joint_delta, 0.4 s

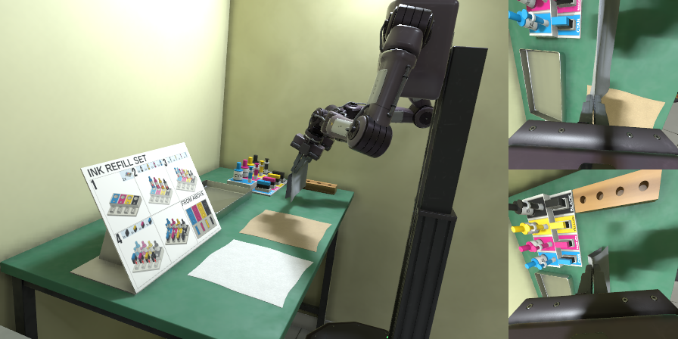R joints -30 22 -9 123 -14 -68 -51, 360 -213 169, 37 -2 -93, -93 5 -37, 2. L joints 9 22 -65 108 16 -81 138, 370 -2 168, 37 -2 -93, -93 5 -37, 2. Torso joints 945. Base. Camera 106 1344 499, 29 -93 -25, -94 -32 9

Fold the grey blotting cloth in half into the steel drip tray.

R507504492498506496501498 L494500509500497503496498 B505509498
